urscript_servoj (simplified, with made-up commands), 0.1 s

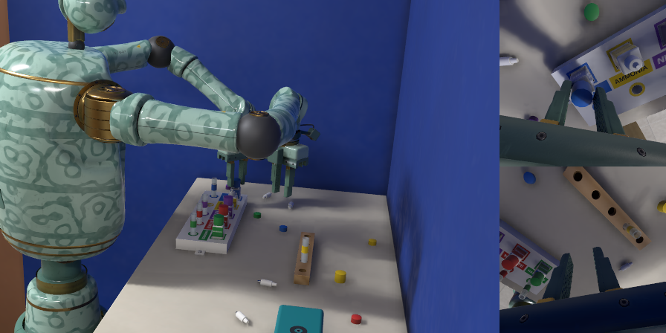R joints 94 51 -90 102 124 -108 68, 478 -258 174, 0 1 -100, 30 -95 -1, 28. L joints 107 6 -131 73 134 -67 173, 530 64 82, 0 0 -100, -99 -17 0, 30. Torso joints 371. Base. Camera -371 -1536 731, 48 82 -31, 87 -49 5
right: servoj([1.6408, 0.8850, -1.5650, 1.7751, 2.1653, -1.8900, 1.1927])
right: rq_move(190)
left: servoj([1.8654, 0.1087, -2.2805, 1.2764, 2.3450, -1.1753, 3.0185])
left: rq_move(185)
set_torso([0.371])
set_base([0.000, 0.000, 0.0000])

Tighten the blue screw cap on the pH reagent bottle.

left: servoj([1.8663, 0.1096, -2.2807, 1.2778, 2.3448, -1.1751, 3.0189])
left: rq_move(255)
set_base([0.000, 0.000, -0.0002])
